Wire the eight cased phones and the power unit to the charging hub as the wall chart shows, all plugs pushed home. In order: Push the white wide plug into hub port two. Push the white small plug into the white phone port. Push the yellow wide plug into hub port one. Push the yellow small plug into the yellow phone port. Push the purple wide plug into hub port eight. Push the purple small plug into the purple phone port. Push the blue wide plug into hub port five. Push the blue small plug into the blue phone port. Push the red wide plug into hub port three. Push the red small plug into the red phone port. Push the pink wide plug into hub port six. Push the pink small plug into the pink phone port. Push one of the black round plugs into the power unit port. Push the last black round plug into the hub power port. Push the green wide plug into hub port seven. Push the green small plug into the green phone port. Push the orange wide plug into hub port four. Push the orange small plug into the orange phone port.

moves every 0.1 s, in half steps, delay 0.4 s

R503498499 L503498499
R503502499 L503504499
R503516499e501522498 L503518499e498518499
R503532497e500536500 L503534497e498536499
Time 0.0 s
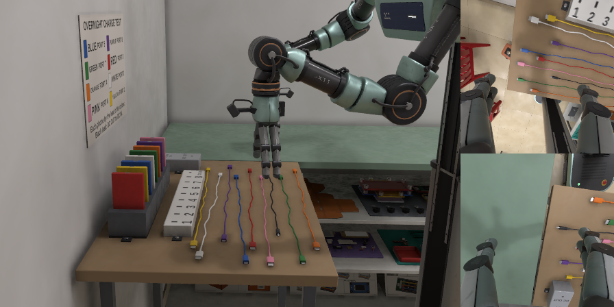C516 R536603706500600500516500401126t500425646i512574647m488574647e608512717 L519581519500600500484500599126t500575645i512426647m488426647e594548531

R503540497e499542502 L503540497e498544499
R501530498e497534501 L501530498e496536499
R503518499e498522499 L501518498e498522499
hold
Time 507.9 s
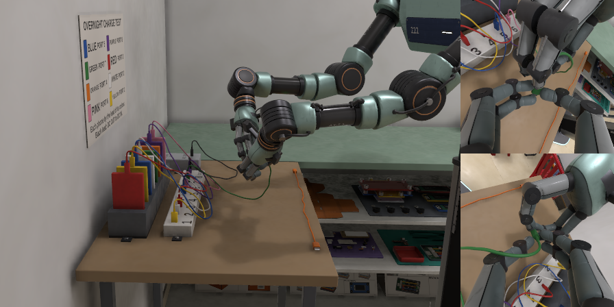C516 R514594564510573433454444431008t500488646i512513646m488513646e584549628 L518600560486570570579466550005t500512629i512488631m488492630e605545532

R504500500i500501500m500495500
R504500500m500495500
Rm500495500
R503498499m500495500
Rt500511496i500491497m500494497
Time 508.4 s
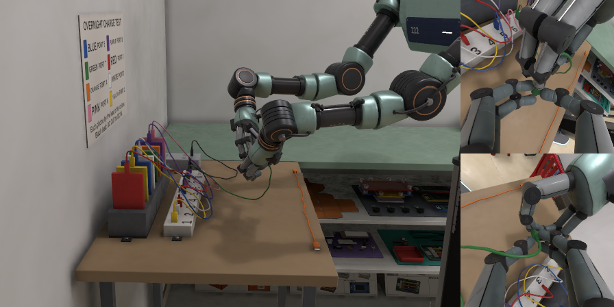C516 R514594564510573433454444431004t500488646i512510647m488508646e584549628 L518600560486570570579466550005t500512629i512488631m488492630e605545532

R503500499t500519490i500485493m500488493
Rt500516493i500487495m500492495
R504498500i500488495
R504498500
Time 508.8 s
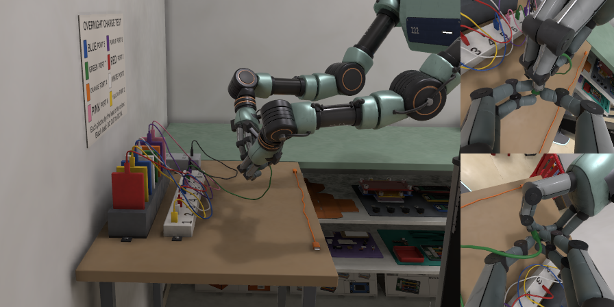C516 R515594563510573433454444431002t500488646i512511647m488502647e585549628 L518600560486570570579466550005t500512629i512488631m488492630e605545532

hold
R503500497
hold
R503498499t500516492i500486494m500492496
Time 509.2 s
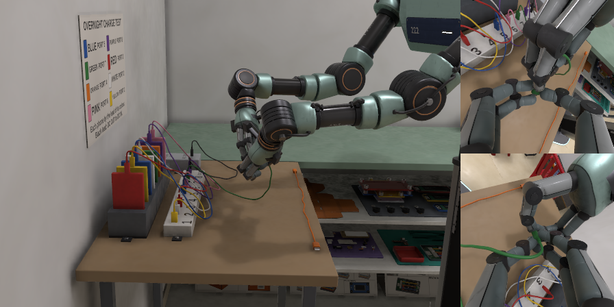C516 R515594563510573433454444431000t500492645i512509646m488498644e585549628 L518599560486570570579466550005t500512629i512488631m488492630e605545532

Rt500519489i500483492m500489494
Rt500524486i500480490m500486492 Lt500494497i500510494m500501500
Rt500526484i500477489m500484491 Lt500498499i500504498
Rt500528482i500475487m500483489 Lt500501500i500499500m500499500
Lt500502500i500498500m500498500
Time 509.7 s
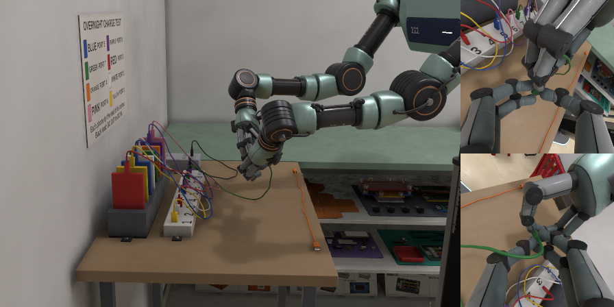C516 R515595563511574433454444431000t500492645i512509646m488498644e585549628 L518600560486570570579466550005t500512629i512488631m488492630e605545532

Lt500504500i500497500m500496500
Rt500523486i500478489m500487492 Lt500505500i500496500m500495500
Rt500517490i500483492m500491495 Lt500506500i500493500m500490500
Rt500512494i500487495m500496498 Lm500489500
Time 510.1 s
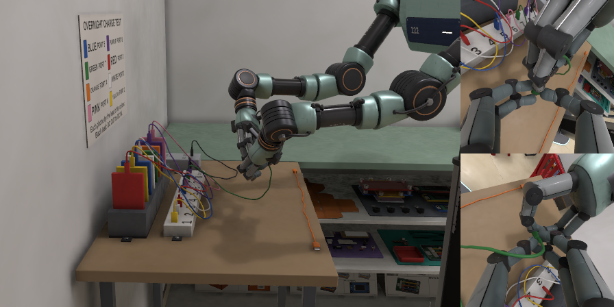C516 R515595563511573433454444431000t500493644i512509646m488496643e585549628 L518600560486570570579466550006t500513629i512487631m488491631e605545532

Li500498500
Rt500512494 Lm500498500
Lm500501500
hold
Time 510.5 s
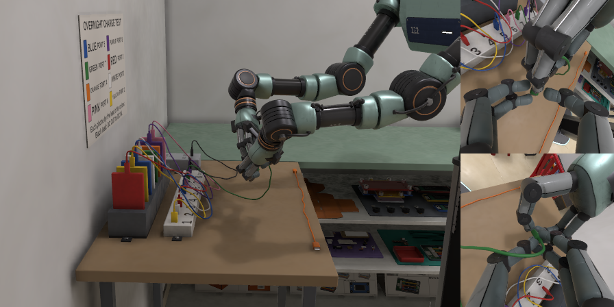C516 R515595563510573433454444431000t500493644i512510647m488497644e585549628 L518599560486570570579466550019t500518629i512481631m488484630e605545532

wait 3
L507500494
L510504485
L516508476
L518508470
L515508473
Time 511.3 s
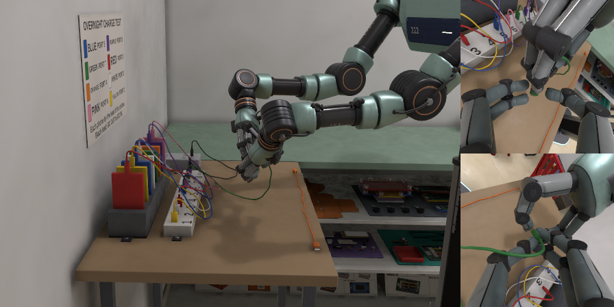C516 R515595563510573433454444431000t500493644i512510647m488498644e585549628 L518600560486570570579466550023t500520629i512481631m488480630e605545532

L512506479
L508502490
L505500498
hold
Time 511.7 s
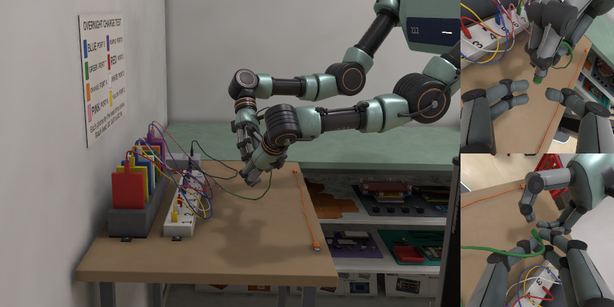C516 R515595563510573433454444431000t500493644i512510647m488498644e585549628 L521601556486570570579466550023t500520629i512481631m488480630e607547529

hold
hold
hold
hold
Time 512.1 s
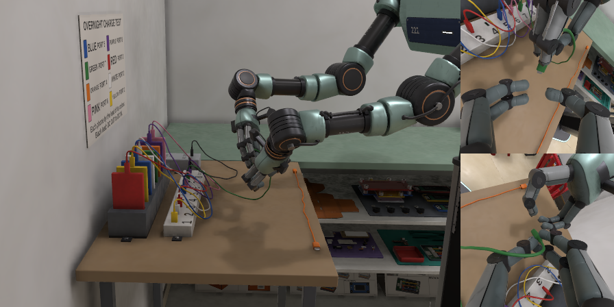C516 R515595563510573433454444431000t500493644i512510647m488498644e585549628 L522603553486570570579466550023t500520629i512481631m488480630e608547527

B503501501
B512503506
L500498500 B525506512
B537508517
B544510520
B546511521
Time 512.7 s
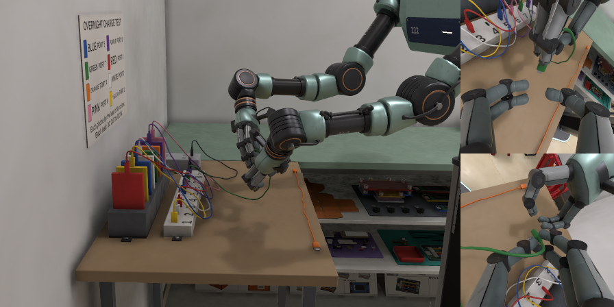C516 R515594562511573433454444431000t500493644i512510647m488498644e584549627 L522602552485570570579466551023t500520629i512481631m488480630e607547527

B543510519
B535508516
B522506511
B510503505
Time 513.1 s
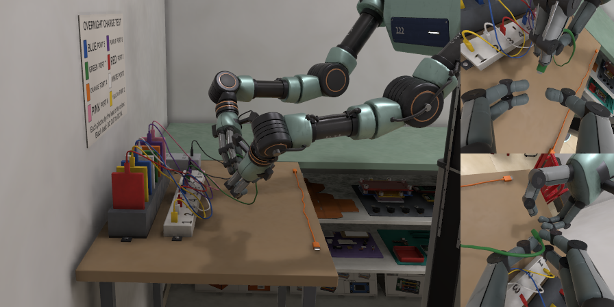C516 R501595547514573434458444429000t500493644i512510647m488498644e570549617 L509603537482570569576466555023t500520629i512481631m488480630e597547518

hold
hold
hold
hold
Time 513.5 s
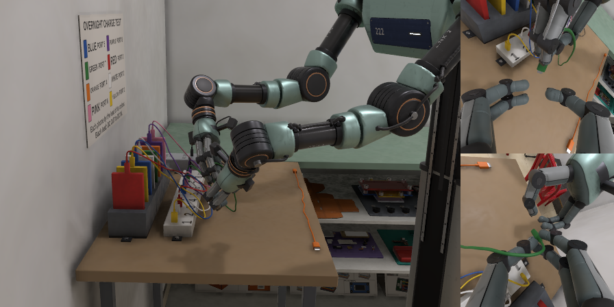C516 R491595533517574435461444427000t500493644i512510647m488498644e556550605 L499603523479570568574465558023t500520629i512481631m488480630e588548508

hold
hold
hold
hold
